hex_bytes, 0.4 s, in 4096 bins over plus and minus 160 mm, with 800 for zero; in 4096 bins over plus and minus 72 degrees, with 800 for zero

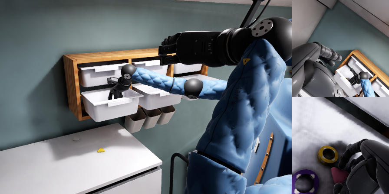R -156 415 1066, -8 99 -10, -46 5 89, 17, tips 17 23 108, 26 68 109, 6 45 67, -13 42 59. L 104 65 555, 7 27 96, 100 2 -8, 96, tips 17 13 122, 29 -106 124, 6 -107 125, -18 -107 121. Camera 1827, 0 32 95, 100 0 0

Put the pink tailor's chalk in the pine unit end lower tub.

7E88158B38017FB7FDDC6800800800800800800800800800800800800802802804800800800000800800800800800800800800800800800800
